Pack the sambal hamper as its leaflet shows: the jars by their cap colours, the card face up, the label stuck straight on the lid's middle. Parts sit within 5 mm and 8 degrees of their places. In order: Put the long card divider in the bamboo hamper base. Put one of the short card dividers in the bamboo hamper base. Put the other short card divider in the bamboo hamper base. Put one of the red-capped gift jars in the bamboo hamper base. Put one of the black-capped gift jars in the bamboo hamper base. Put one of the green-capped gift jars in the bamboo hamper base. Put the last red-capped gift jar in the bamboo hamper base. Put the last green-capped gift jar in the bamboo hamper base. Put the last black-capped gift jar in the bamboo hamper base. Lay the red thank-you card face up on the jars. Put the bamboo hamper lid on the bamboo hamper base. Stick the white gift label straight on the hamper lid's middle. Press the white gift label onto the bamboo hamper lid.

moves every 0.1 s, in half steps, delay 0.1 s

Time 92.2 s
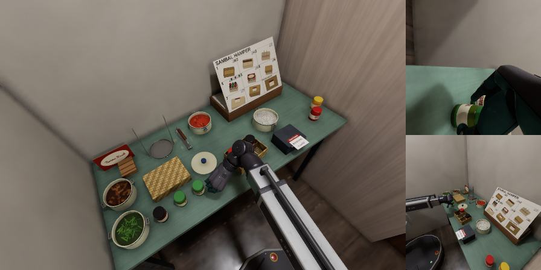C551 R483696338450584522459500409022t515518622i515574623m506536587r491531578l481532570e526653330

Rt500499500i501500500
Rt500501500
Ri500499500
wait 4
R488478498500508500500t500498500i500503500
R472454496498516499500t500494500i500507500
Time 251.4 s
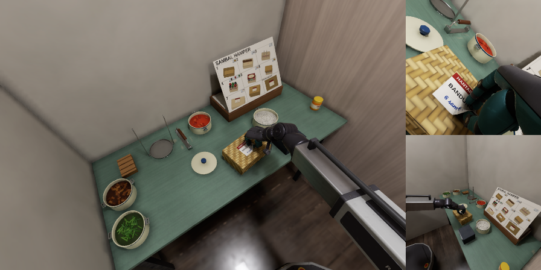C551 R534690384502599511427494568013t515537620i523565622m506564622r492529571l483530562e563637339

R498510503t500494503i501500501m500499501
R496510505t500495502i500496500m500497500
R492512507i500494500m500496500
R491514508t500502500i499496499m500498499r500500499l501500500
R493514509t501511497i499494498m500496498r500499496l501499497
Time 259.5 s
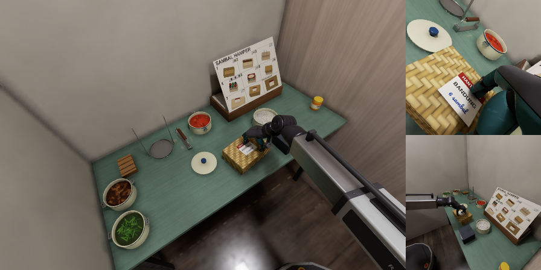C551 R535689382505600497425506566070t515505622i524590623m506591623r491531578l482532570e563634345

hold
R499512502
R499504502m500508500
R498496503t500502500i500499500m500503501
R498488503t500506500i500496500m500494500
R499482502t500509500i500493500m500489500
R499484502500502500500t500510500i500490500m500490500
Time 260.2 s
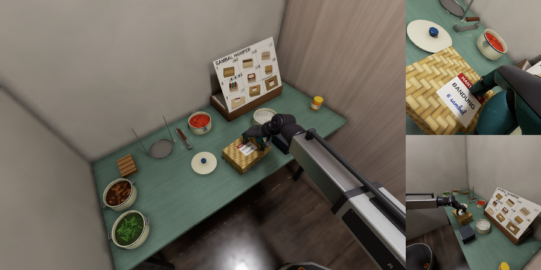C551 R535688382506600495425508566069t515507622i524588623m506593623r491531578l482532570e562632345

R498490503500506500500i500489500m500491500
R496496505502508501500t500505500i500489500m500490500
R495502506503512502500t500503500i500495500m500489500
R497504508503512502500t500504500i500495500m500494500
R497504508503512502500t500506500m500494500
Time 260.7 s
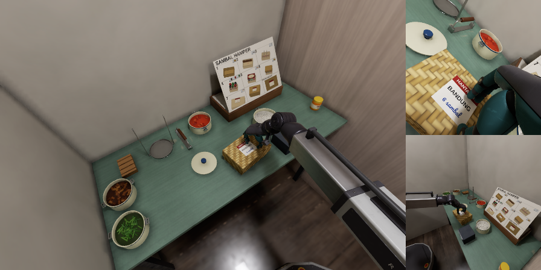C551 R534686383505600496430506571040t515519622i524573623m506575623r491531578l482532570e561631344

R497504508503514502500t500498499i500499500m500497499
R495504506503514502500t501507498i499494499m500492498r500499497l501500499
R494504508503512502500t500502500i500499500m500499500r500501500l500501501
R495506509503512502500t500504500i500499500m500499500r500500499
R497506508503512502500t501512497i500495499m500496498r500499497l501500499
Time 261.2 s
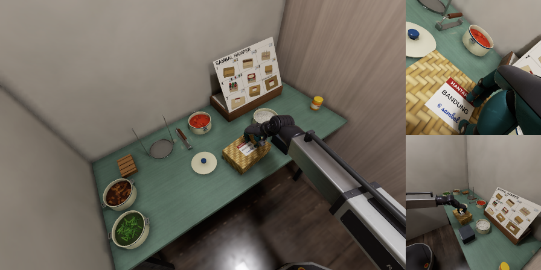C551 R533687385502600498437503578029t516524621i523568622m506568622r491531577l482532569e560632343

R498506506503512502500t499500500i500501500m500501500r500499500l501500501
R498512503t499498501m500503501r500500501
R499518502t499494502
R499518502
R499514502
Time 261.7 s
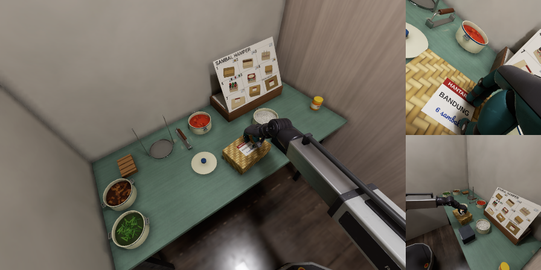C551 R533689386501600500443501582029t515526622i523570623m506570623r491531578l482532570e559635342

R499514502
hold
hold
R499512502
R499500502
R496488499t500499501
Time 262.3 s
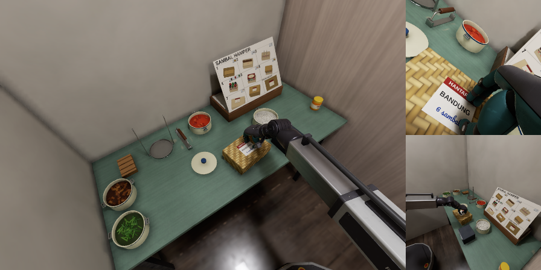C551 R533690386501600500443501582030t515525622i523570623m506570623r491531579l482532570e559636342

R480484487
R466490475
R472506480
R489518494
R497520500t500501499
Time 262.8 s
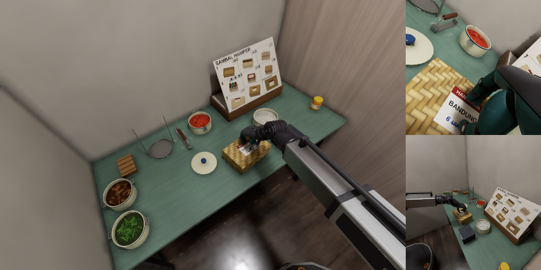C551 R528688383501600500443500582031t515524623i523570623m506571623r491531579l482532570e555634339

R499514502
R499514502
hold
Rt501504500m500498500r500500499
Rt501509498i500497500m500496499r500499496l501500498
Rt502515496i499494499m500493498l501499496
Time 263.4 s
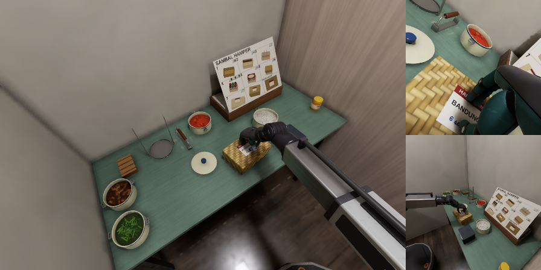C551 R528690383501600500443500582031t515524621i523569623m506570623r491531578l482532570e555636339

Rt502516496m500492498r500499496l502499496
Rt501509498m500495499r500499496l502499496
Rt499489504i501505501m500506502r500501503l500501502
Rm500507502r500501503l500501503
R501506498i501506501
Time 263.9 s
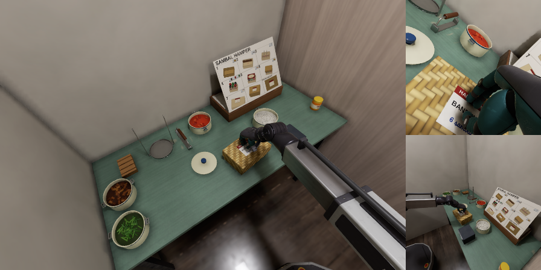C551 R528690383500600501443499582019t516533620i523568623m506567622r492531577l483531568e555636339

Rt499490502m500505502l500501502
Rt498490502i501504501l499501502
R499502502500500500500t498489501i501503500m500504501
Rt499490502m500505501l500500502
Rt499492501i500499499
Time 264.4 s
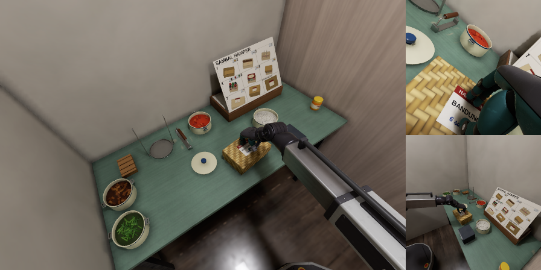C551 R528690383500600501444500583034t515524622i525574623m506571623r492531578l482532570e555636339

Ri499497499
Ri499497500m501500500
R495502496t500497501
R486498489m500499500
R478494485t500499501
R475490483t500502500m499498500
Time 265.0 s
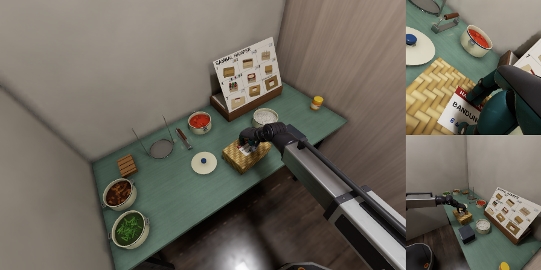C551 R526689382500600500444500583037t514520623i524570623m507572623r492531578l482532571e553635337

R482496488t501504500
R491510493t501504499
R497518498
R499518502
R499516502t500501500
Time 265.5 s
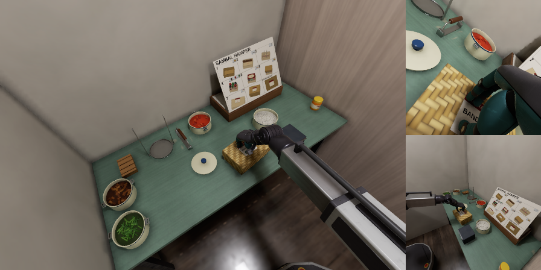C551 R523690379500600500444500583032t515523622i524570623m506571623r492531578l482532571e551636336

R499516502
hold
Rt500502501m501500500
R499510502
R499496502
R511488496t500502500
R531488484
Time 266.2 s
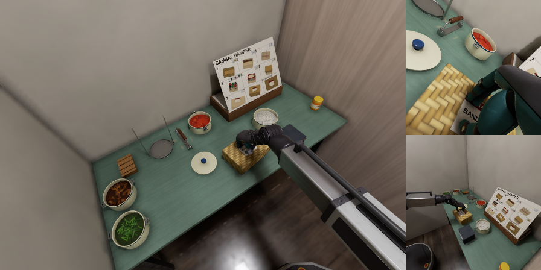C551 R523689379500600500443500582031t515524622i524570623m507570623r492531578l482532571e551635336

R537498479t500500499
R522512489t500499500
R506520499
R499518502
R500516500
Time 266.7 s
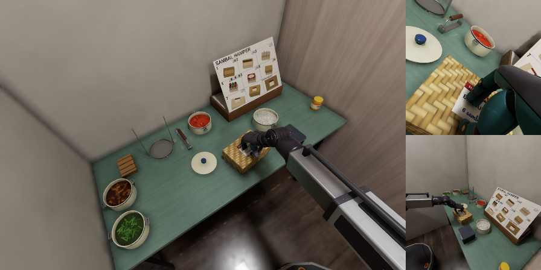C551 R528690376500600501443499582031t515525622i524570623m507570623r492531578l482532571e556635332

Rm499500500
hold
hold
R499508502
R499494502t501499501m500500501
R499488502
